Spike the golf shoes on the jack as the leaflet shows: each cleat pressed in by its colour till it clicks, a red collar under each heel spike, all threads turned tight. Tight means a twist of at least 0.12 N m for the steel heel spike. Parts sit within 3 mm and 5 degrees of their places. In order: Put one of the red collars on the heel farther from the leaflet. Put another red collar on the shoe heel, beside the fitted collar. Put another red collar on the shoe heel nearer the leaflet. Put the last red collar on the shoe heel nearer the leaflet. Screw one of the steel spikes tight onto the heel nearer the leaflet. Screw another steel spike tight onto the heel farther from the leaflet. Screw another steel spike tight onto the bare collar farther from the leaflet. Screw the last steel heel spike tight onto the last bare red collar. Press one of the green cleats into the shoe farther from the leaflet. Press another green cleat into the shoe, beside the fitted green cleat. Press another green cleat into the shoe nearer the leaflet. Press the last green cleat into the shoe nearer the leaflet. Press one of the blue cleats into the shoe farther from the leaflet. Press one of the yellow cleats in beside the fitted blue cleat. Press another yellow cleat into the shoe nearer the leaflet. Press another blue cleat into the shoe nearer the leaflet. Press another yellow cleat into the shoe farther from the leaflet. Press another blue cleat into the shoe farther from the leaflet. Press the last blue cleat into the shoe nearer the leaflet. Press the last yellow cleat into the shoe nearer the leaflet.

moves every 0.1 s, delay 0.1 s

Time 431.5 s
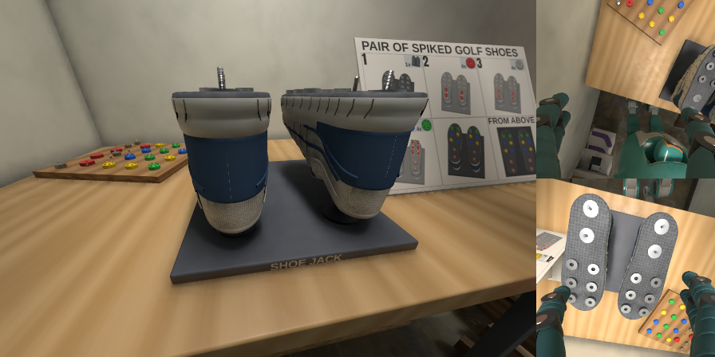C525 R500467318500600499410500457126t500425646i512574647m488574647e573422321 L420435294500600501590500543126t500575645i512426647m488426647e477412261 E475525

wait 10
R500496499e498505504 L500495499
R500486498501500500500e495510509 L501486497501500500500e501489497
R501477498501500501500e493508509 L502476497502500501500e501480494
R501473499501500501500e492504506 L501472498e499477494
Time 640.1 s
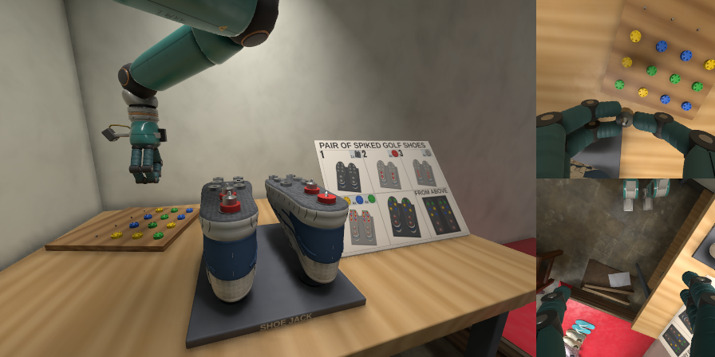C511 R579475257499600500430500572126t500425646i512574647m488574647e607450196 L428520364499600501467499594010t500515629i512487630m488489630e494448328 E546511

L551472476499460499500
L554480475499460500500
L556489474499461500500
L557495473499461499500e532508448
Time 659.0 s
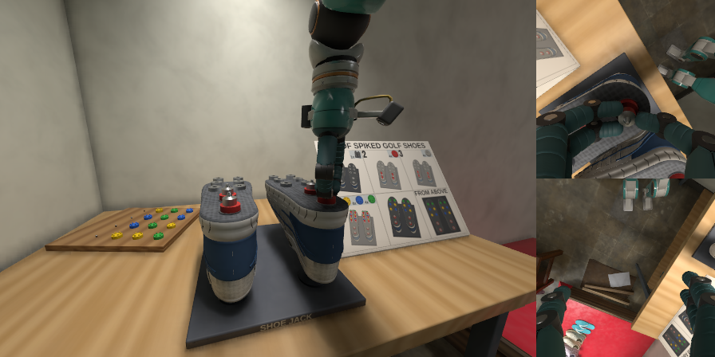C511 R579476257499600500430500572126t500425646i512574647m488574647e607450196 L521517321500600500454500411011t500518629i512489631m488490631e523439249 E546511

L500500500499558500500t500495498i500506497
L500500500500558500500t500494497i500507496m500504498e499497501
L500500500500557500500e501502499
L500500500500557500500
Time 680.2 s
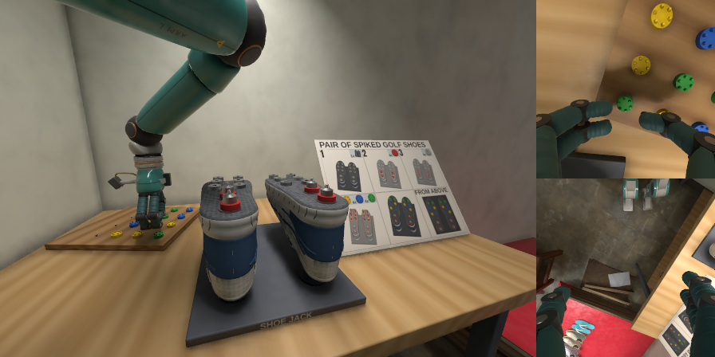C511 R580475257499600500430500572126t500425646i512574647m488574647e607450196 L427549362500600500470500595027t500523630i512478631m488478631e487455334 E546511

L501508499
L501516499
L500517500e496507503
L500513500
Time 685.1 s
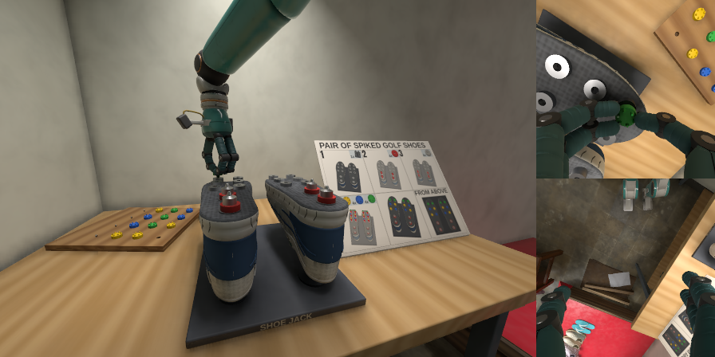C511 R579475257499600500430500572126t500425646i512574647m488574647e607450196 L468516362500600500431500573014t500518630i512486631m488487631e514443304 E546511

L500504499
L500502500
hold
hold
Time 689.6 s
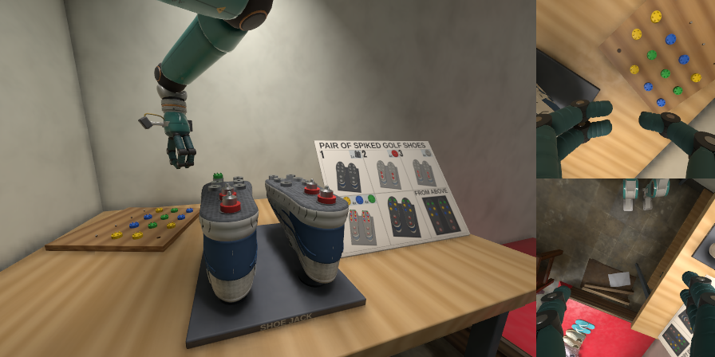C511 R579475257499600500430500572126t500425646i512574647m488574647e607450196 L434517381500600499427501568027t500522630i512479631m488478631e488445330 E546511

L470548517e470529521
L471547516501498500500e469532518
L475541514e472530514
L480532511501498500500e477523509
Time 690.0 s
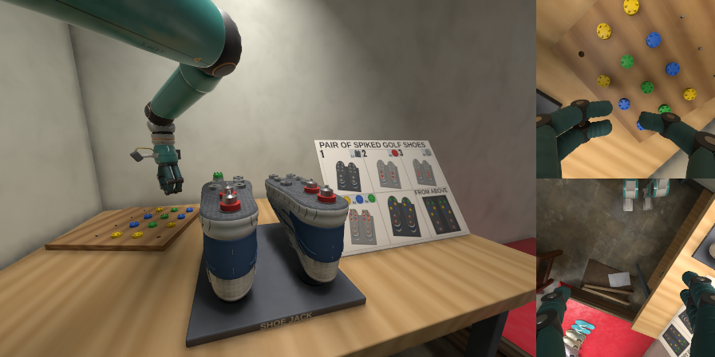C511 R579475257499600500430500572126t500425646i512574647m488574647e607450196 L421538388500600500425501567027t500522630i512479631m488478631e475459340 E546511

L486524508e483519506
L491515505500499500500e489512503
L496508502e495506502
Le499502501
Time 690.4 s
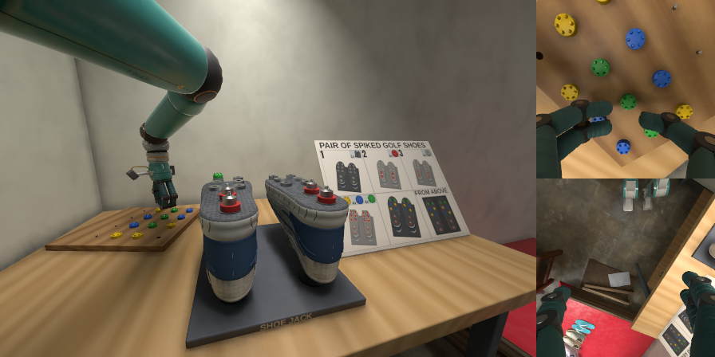C511 R579475257499600500430500572126t500425646i512574647m488574647e607450196 L414549392500600500424500565027t500522630i512479631m488478631e466467343 E546511

L500499501
hold
L500502500
L500508500
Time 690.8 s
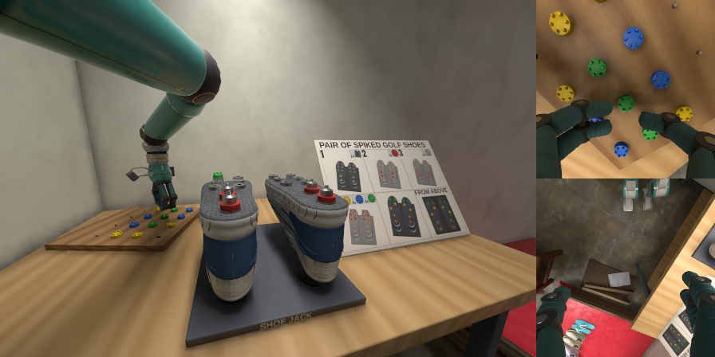C511 R580475257499600500430500572126t500425646i512574647m488574647e607450196 L414549392500600500424500565027t500522630i512479631m488478631e466468344 E546511

L500514500
L500515501
L500513500
L500509500
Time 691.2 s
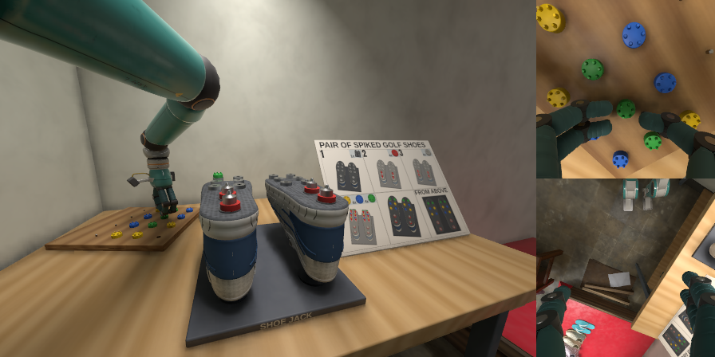C511 R580475257499600500430500572126t500425646i512574647m488574647e607450196 L414554393500600500424500565027t500522630i512479631m488478631e465471344 E546511

L500506500e502508499
L500504500
hold
hold
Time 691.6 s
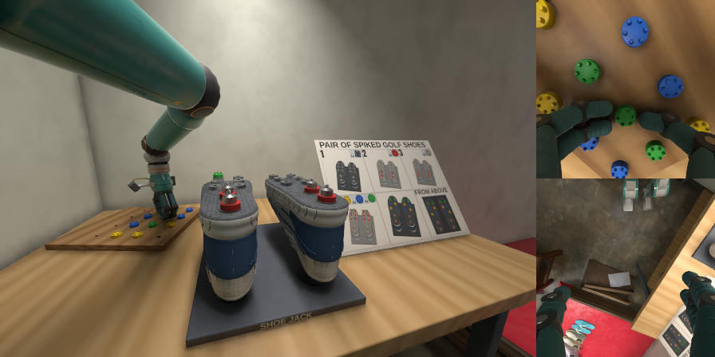C511 R579475257499600500430500572126t500425646i512574647m488574647e607450196 L414557392500600500424500565027t500522630i512479631m488478631e465474344 E546511

hold
Lt500496500i500504500m500504500
Lt500495500i500505500m500505500
Li500505500m500505500
Lt500497500i500505500m500505500
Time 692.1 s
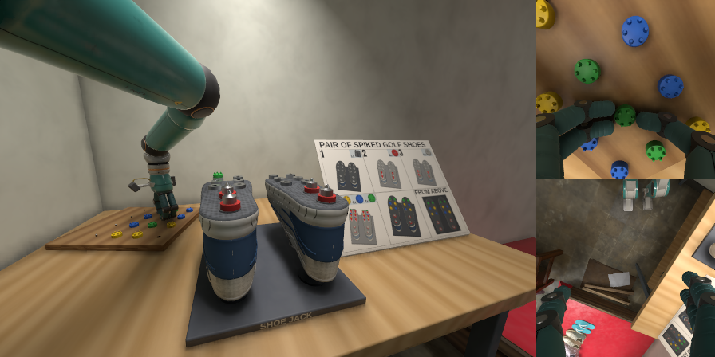C511 R580475257499600500430500572126t500425646i512574647m488574647e607450196 L414557392500600500424500565020t500519630i512482631m488482631e465474344 E546511

Lt500497500i500505500m500505500
Lt500502499i500505500m500505500
Lt500501499i500501500m500501500
L500500500t500498498i500501499m500501499
Lt500495497i500501498m500501498
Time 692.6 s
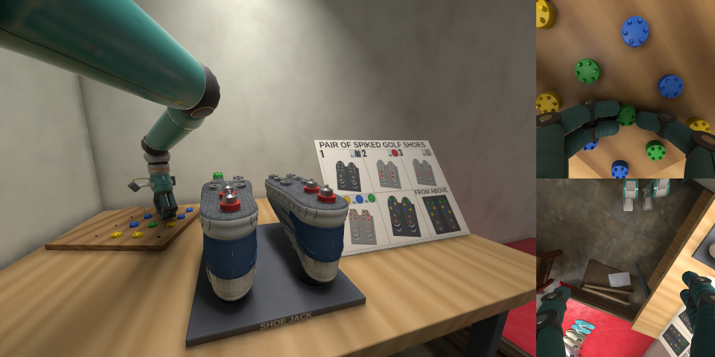C511 R580475257499600500430500572126t500425646i512574647m488574647e607450196 L414557392500600500424500565016t500519630i512486631m488486631e465474344 E546511

Lt500495498i500502498
Li500504499m500503499
L500496500i500504498
L500491500
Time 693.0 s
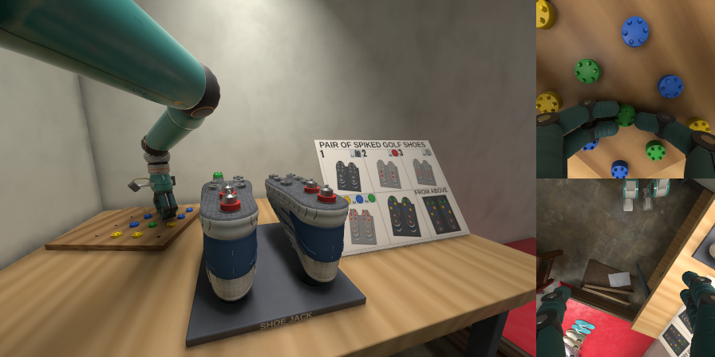C511 R580475257499600500430500572126t500425646i512574647m488574647e607450196 L414557392500600500424500565015t500517629i512485631m488486630e465474344 E546511

L502484499
L504479498500502500500
L511473496500503501500
L519468492500504500500
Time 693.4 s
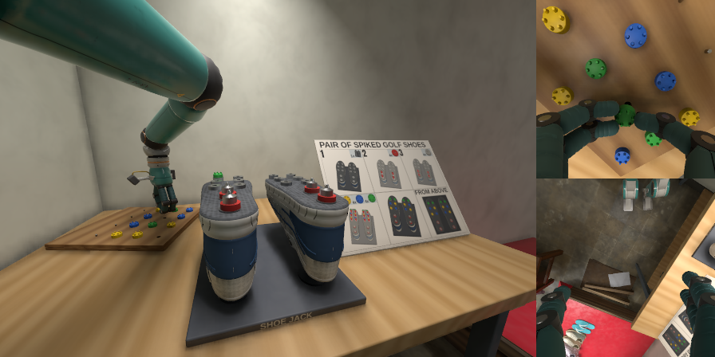C511 R580475257499600500430500572126t500425646i512574647m488574647e607450196 L415549392500600500425500566015t500517629i512485631m488486631e469467343 E546511

L528460488500504500500
L534454486500504500500
L537450485499504500500
L537450484499504500500
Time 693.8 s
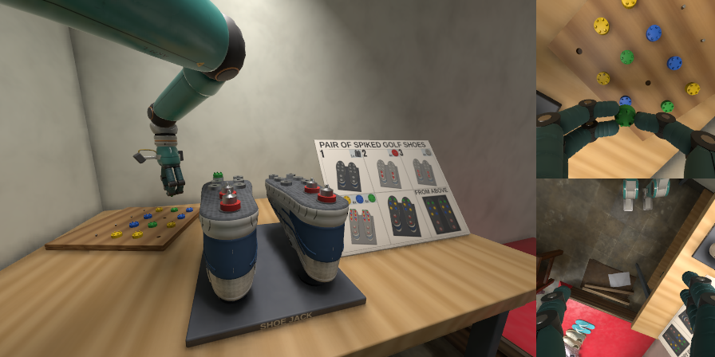C511 R580475257499600500430500572126t500425646i512574647m488574647e607450196 L426533387500600501429500570015t500517629i512485631m488486631e480457338 E546511

L537451484499504500500
L539454484499504500500
L546464481500504500500
L552477478500504500500
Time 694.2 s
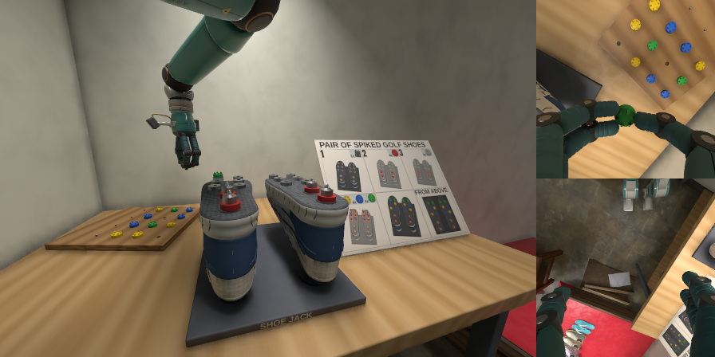C511 R580475257499600500430500572126t500425646i512574647m488574647e607450196 L443512380500600500433500575015t500517629i512485631m488486631e494443326 E546511

L556488476499504500500t500497500i500504498m500504498e535492460
L556496476499504500500e532497460
L549501479499504500500e527501464
L540505483499504500500
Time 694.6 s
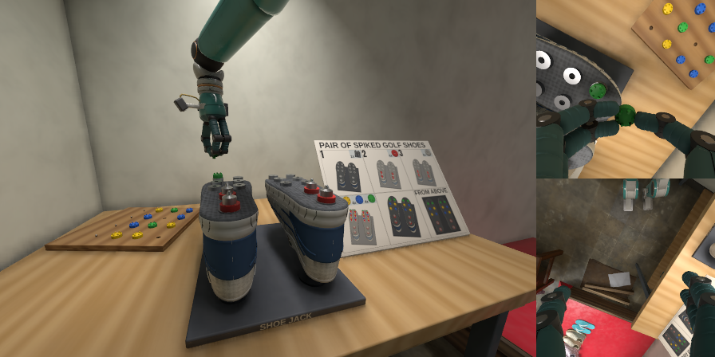C511 R579475257499600500430500572126t500425646i512574647m488574647e607450196 L466506370500600501438499578015t500518630i512485631m488486631e510440309 E546511

L527508489499503500500t500497499m500503498
L516509494500503499500t500498499i500503498
L507507497
hold
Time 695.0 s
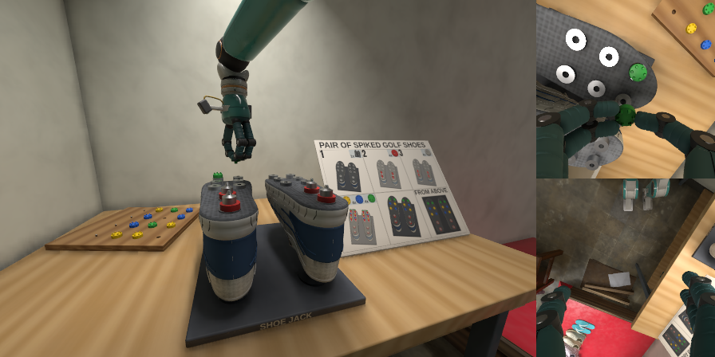C511 R579475257499600500430500572126t500425646i512574647m488574647e607450196 L479508365500600500442500582015t500518630i512485631m488486631e516442300 E546511

hold
hold
L499508501
L500515501
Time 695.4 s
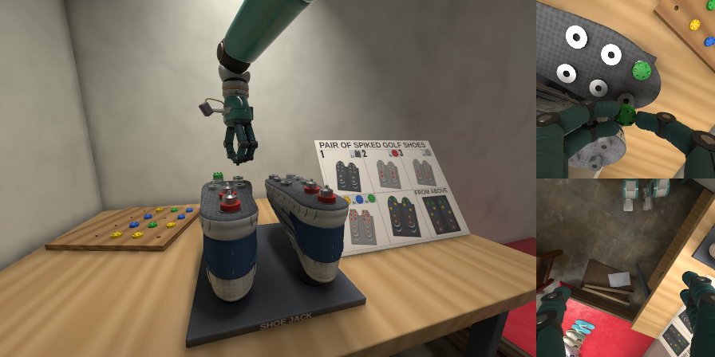C511 R579475257499600500430500572126t500425646i512574647m488574647e607450196 L480509365500600500443500582015t500518630i512486631m488486630e517442299 E546511

L500515500
L500511500
L500508500
L500506500
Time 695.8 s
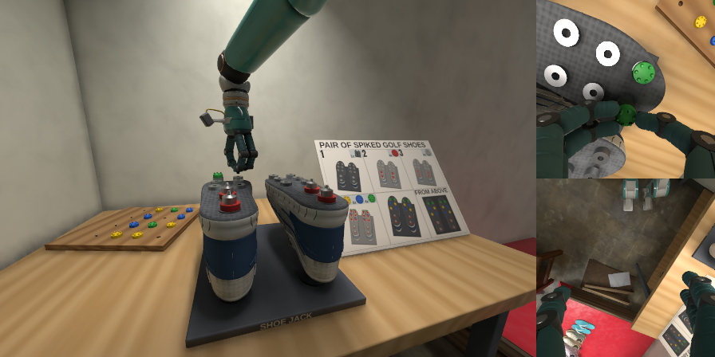C511 R580475257499600500430500572126t500425646i512574647m488574647e607450196 L480515365500600500443500582015t500518630i512486631m488486630e517445300 E546511

L500504500
L500503500
hold
hold
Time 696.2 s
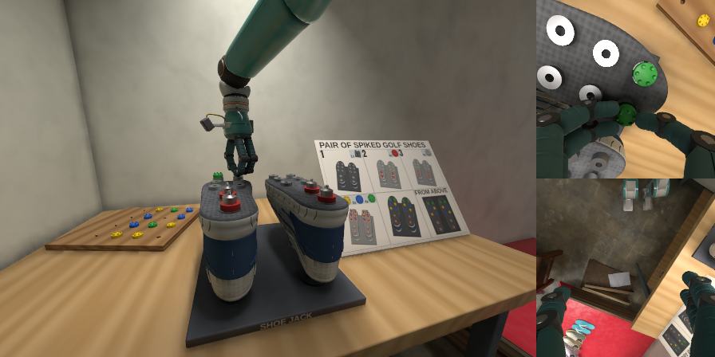C511 R580475257499600500430500572126t500425646i512574647m488574647e607450196 L480517365500600500443500582015t500518630i512485631m488486630e517447300 E546511

L500500500
hold
L500501500t500496498i500504498
L500503500t500492496i500507497m500506497
L500505500t500487493i500510494m500510494
L500507500t500486493i500512494m500511494
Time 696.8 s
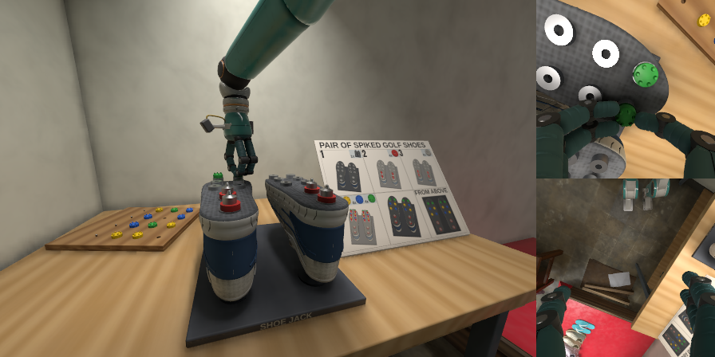C511 R579475257499600500430500572126t500425646i512574647m488574647e607450196 L480517365500600501443500582014t500518629i512486630m488486630e517447301 E546511

L500509500t500485492i500513493m500512493
L500510500t500483490i500514492m500514492
L500511500t500482490i500515492
Lt500482489m500514493
hold
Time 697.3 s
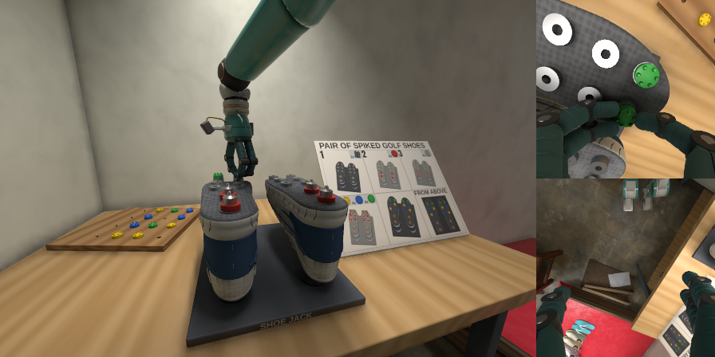C511 R580475257499600500430499572126t500425646i512574647m488574647e607450197 L480518365500600501443499582014t500517629i512485630m488486629e518447301 E546511

L500507500
L500503500
L500500500
L500496500
L500496500
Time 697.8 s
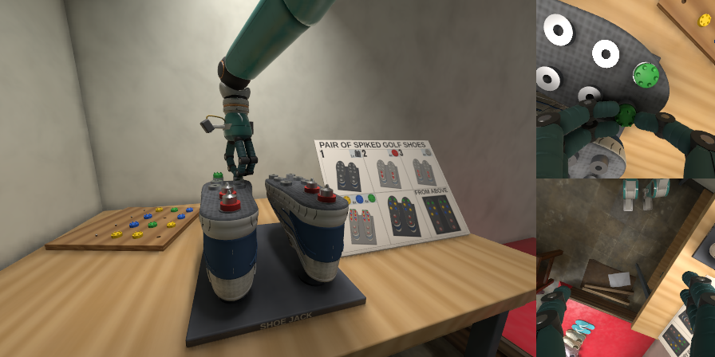C511 R580475257499600500430500572126t500425646i512574647m488574647e607450196 L480517365500600500443500582014t500517630i512486630m488486630e518447301 E546511

Lt500484489i500514492m500513492
Lt500483488i500516491m500515491
hold
Lt500486491i500512493m500511493
L500497500t500495497i500504498m500504498
Lt500501500i500499500m500499500
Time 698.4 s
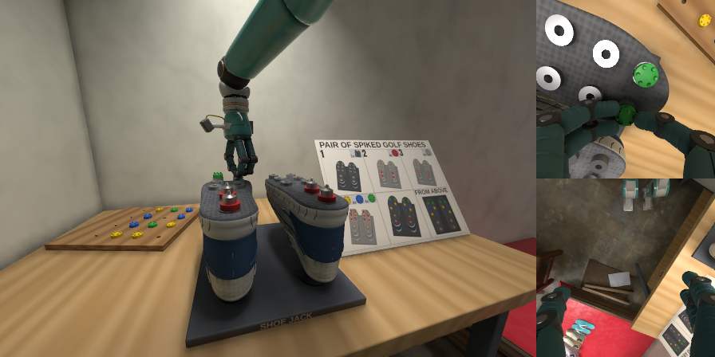C511 R579475257499600500430500572126t500425646i512574647m488574647e607450196 L480517365500600500442500582014t500517630i512486631m488486631e517447300 E546511

Lt500502500i500498500m500498500
Lt500504500i500496499m500496499
Lt500505500i500495500m500494500
Lt500505500i500494500m500494500
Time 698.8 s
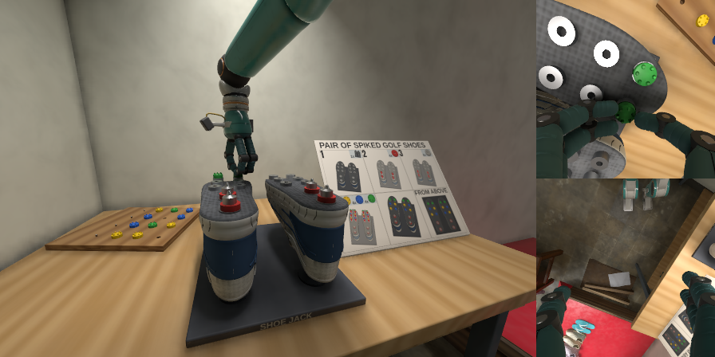C511 R579475257499600500430500572126t500425646i512574647m488574647e607450196 L480516365500600501443500582017t500518630i512484631m488485631e517447300 E546511

Li500496500
Lt500501500
hold
L500500500
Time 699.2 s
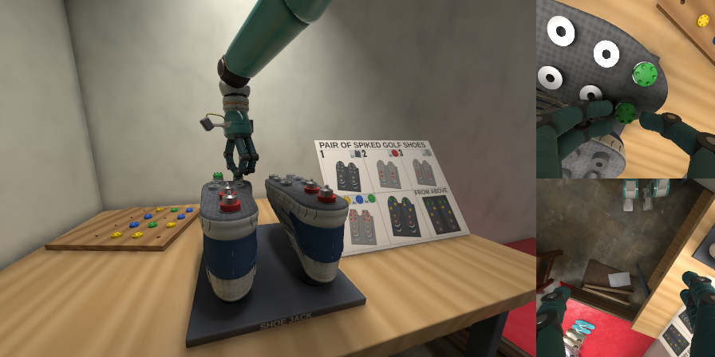C511 R579475257499600500430500572126t500425646i512574647m488574647e607450196 L480516365500600500443500582027t500523630i512478631m488479631e517447300 E546511

L500498500
L500494500
L500487500
L498482502
L490480506500499500500e491487507
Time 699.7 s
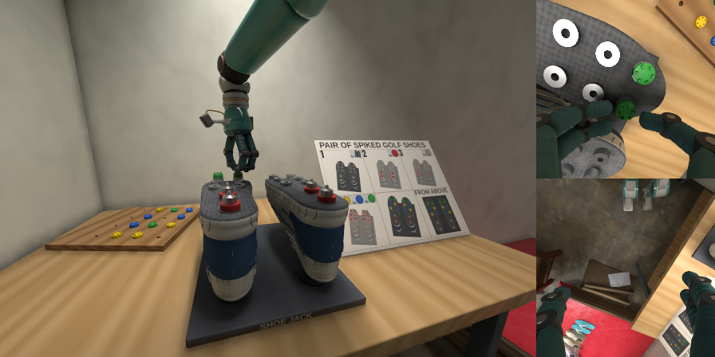C511 R579475257499600500430500572126t500425646i512574647m488574647e607450196 L480513365500600500443500582027t500523630i512478631m488479631e517445300 E546511

L481481513e486486515
L467487522e479491528
L456496529e472498538
L452503532500499500500e467501541
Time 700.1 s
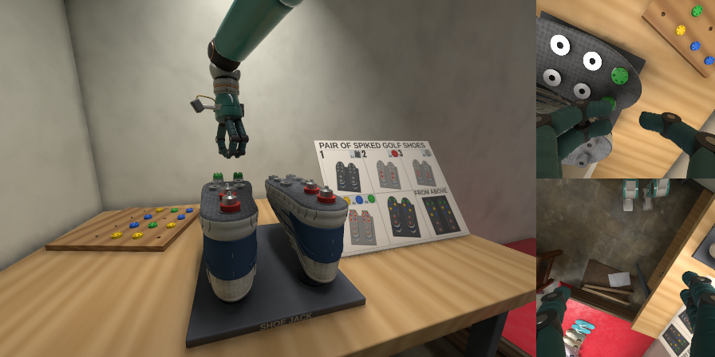C511 R580475257499600500430500572126t500425646i512574647m488574647e607450196 L471506370500600500442500581027t500523630i512478631m488479631e511440307 E546511

L453509531500499500500
L456521528
L459528527
L462536525501499500500
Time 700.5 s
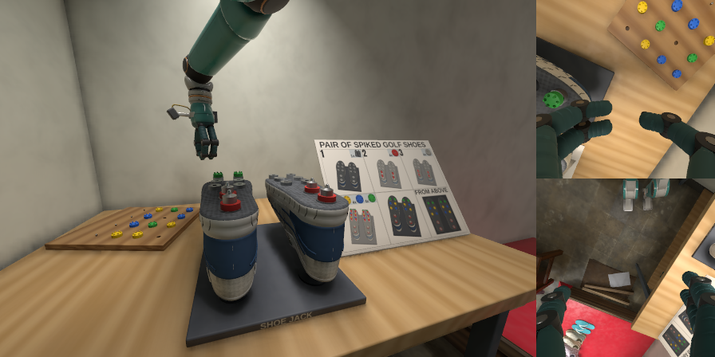C511 R579475257499600500430500572126t500425646i512574647m488574647e607450196 L451510383500600499441501581027t500523630i512478631m488479631e496443325 E546511

L463539524
L464539523
L464539523
L465540523500499500500
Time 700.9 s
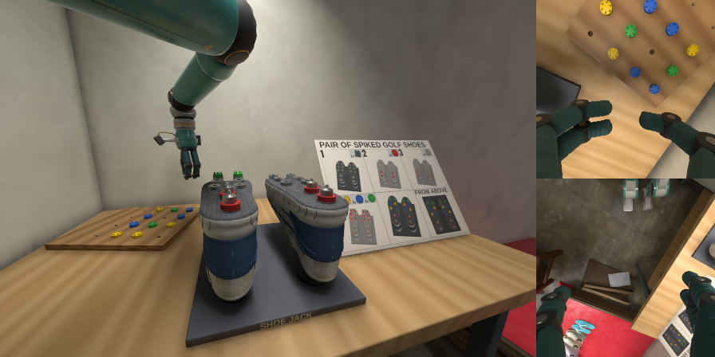C511 R580475257499600500430500572126t500425646i512574647m488574647e607450196 L434526394500600500440501580027t500523630i512478631m488479631e481455337 E546511

L466539523
L470533520501499500500
L476527515
L483519511
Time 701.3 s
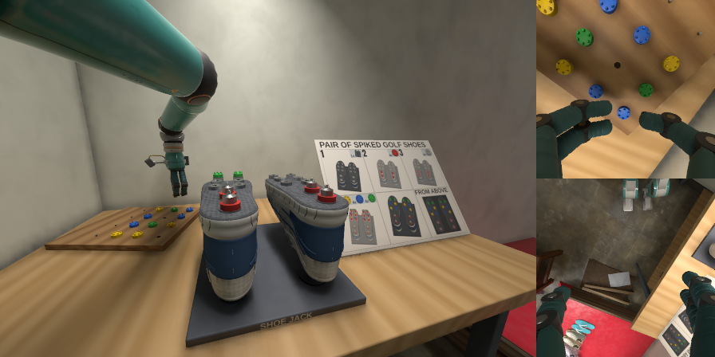C511 R579475257499600500430500572126t500425646i512574647m488574647e607450196 L418544405500600499439501579027t500523630i512478631m488479631e458472345 E546511

L489513508
L495507504
hold
L500500500
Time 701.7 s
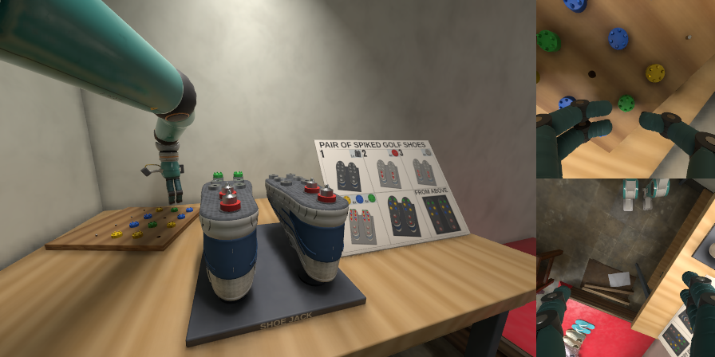C511 R580475257499600500430500572126t500425646i512574647m488574647e607450196 L414549407500600500439500579027t500523630i512478631m488479631e453475345 E546511

hold
L500501500
L500508500e500510499
L500516500e498518498
L500517500e497516498
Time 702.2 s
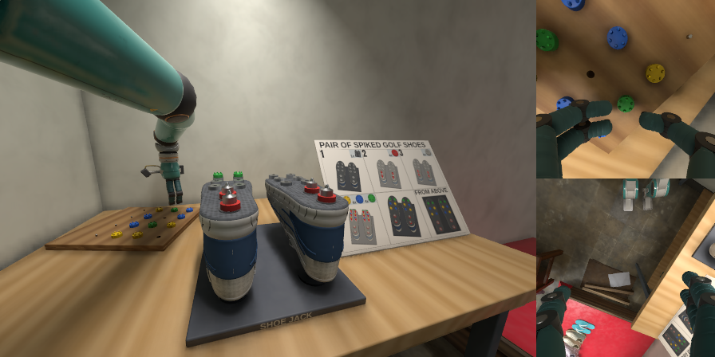C511 R580475257499600500430500572126t500425646i512574647m488574647e607450196 L414551408500600500439500579027t500523630i512478631m488479631e452479345 E546511

L500513500
L500509500
L500506500
hold
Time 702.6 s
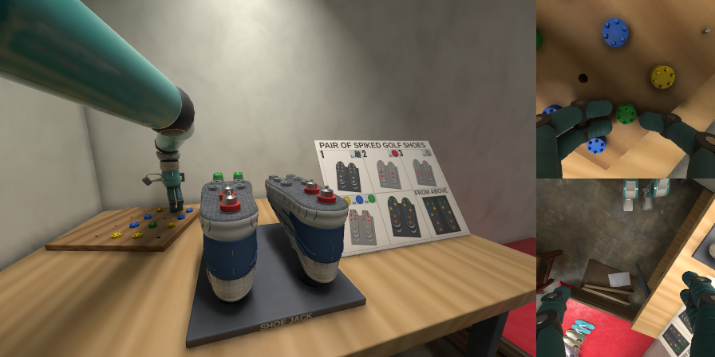C511 R580475257499600500430500572126t500425646i512574647m488574647e607450196 L414556408500600500439500580027t500523630i512478631m488479631e452482345 E546511

hold
hold
Lt500494500i500506500m500506500
hold
hold
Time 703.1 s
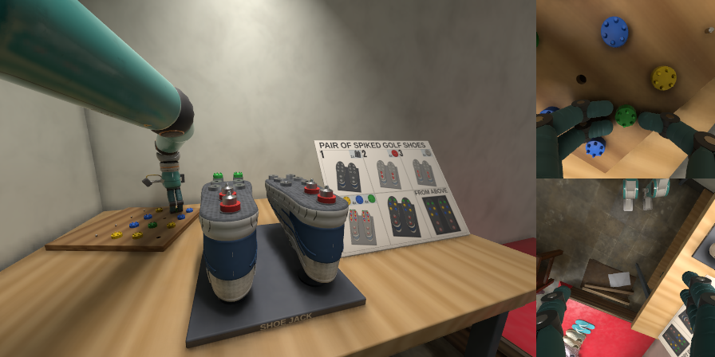C511 R579475257499600500430500572126t500425646i512574647m488574647e607450196 L414557408500600500439500579022t500520630i512480631m488481631e451483345 E546511

Lt500497499i500506499m500506499
Lt500502500i500506500m500506500
Li500501499m500501499
Lt500499499i500501499m500501499
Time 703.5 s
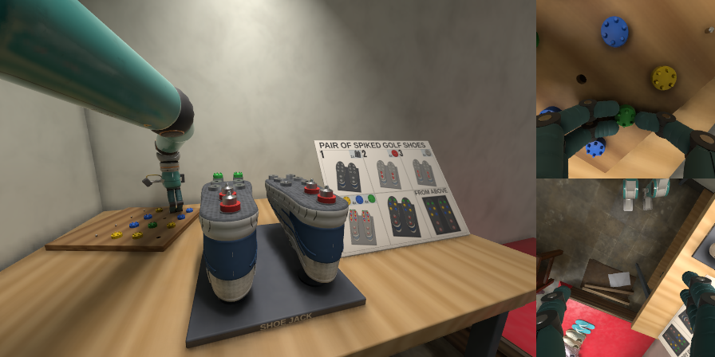C511 R579475257499600500430500572126t500425646i512574647m488574647e607450196 L414557408500600500439500579016t500520630i512486631m488487631e451483345 E546511

Lt500495497i500501498m500501498
L500498500
L500494500t500495498i500503499m500503499
L501489500
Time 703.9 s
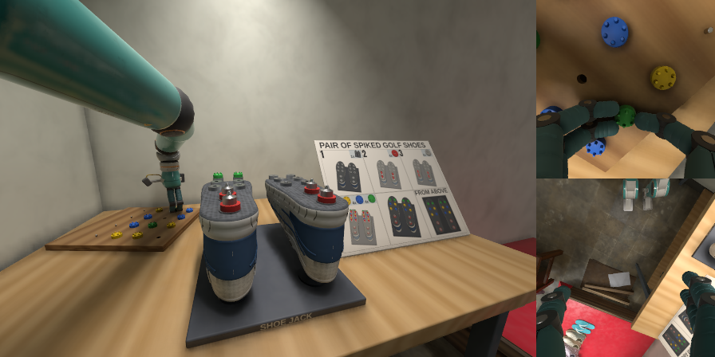C511 R579475257499600500430500572126t500425646i512574647m488574647e607450196 L414556408500600500439500579015t500517629i512485631m488486630e452482345 E546511

L501484499500501500500t500497499
L507479497500503500500i500504498
L517476493500503500500
L528472489500504500500
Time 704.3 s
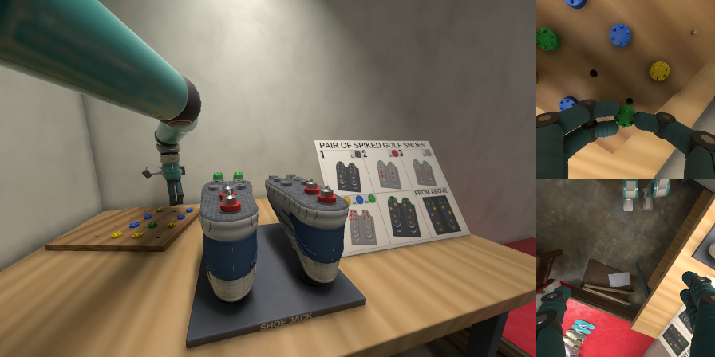C511 R579475257499600500430500572126t500425646i512574647m488574647e607450196 L416549407500600500441500581015t500517629i512485631m488486631e455478345 E546511

L537467485500504501500
L542464482499504501500
L543464482499504500500
L542464482499504500500
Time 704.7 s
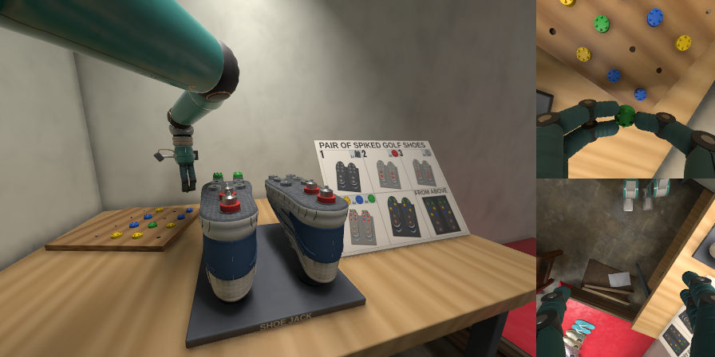C511 R579475257499600500430500572126t500425646i512574647m488574647e607450196 L433534400500600501446499584015t500517629i512485631m488486631e475467341 E546511

L542464482499504500500
L543464482499504500500
L543464482499504500500
L544467481500504500500
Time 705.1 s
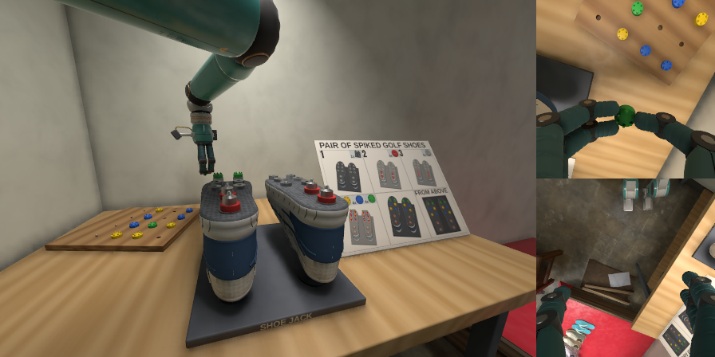C511 R579475257499600500430500572126t500425646i512574647m488574647e607450196 L451518392500600500452500588015t500517629i512485631m488486631e492456331 E546511

L546471480500504500500
L549478479499504500500
L551487478499504500500
L553494477499504500500e527496466
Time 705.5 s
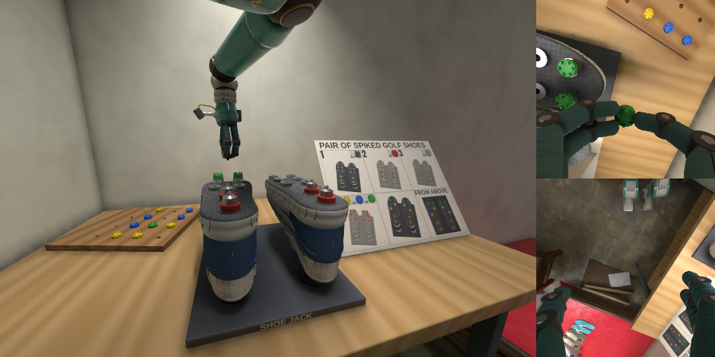C511 R579475257499600500430500572126t500425646i512574647m488574647e607450196 L472507383500600501457499590015t500517629i512485631m488486631e506449318 E546511

L554497477499504500500e524498466
L549500479500504500500e520501469
L541503483500504500500
L530507487499503500500
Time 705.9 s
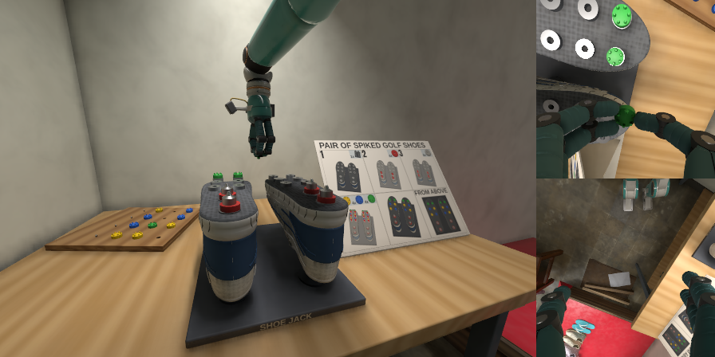C511 R579475257499600500430500572126t500425646i512574647m488574647e607450196 L494506373500600501463499593014t500517629i512485631m488486631e516448303 E546511

L519509492499503499500t500498500m500504498
L510508496500502499500
hold
hold
